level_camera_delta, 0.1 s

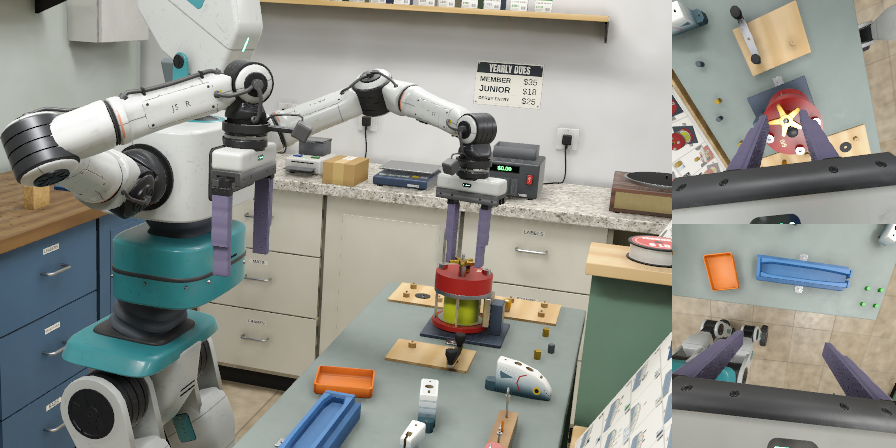R -120 383 1358, 0 100 0, -33 0 -94, 128. L 283 491 1808, 0 100 0, -86 0 51, 50. Base. Camera 654, 1 23 97, 100 -5 0

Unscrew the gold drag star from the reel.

R500500500 L501500501500479500521 B500500500
